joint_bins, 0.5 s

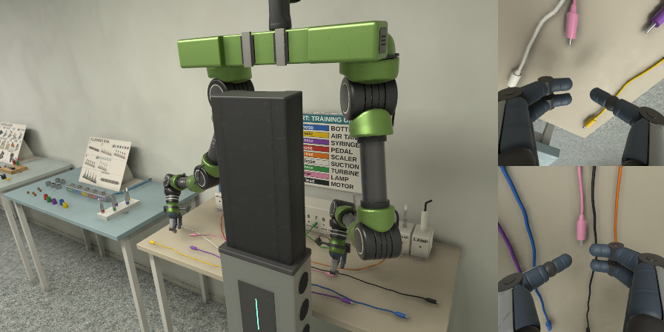R joints -35 -24 106 17 -111 31, 218 -103 37, 12 2 -99, 99 9 12, 22, tips 0 -20 130, 12 19 131, -12 19 130. L joints 75 24 53 -28 -106 -45, 153 673 45, 0 1 -100, -86 -51 0, 22, tips 0 20 130, 12 -19 130, -12 -19 131. Torso joints 828. Base. Camera -845 -486 866, 77 54 -33, 55 -83 -8

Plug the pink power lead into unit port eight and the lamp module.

130 128 128 127 128 126 46 128 128 128 128 128 128 128 128 128 127 127 130 128 127 128 45 128 128 128 128 128 128 128 128 128 128 123 97 111
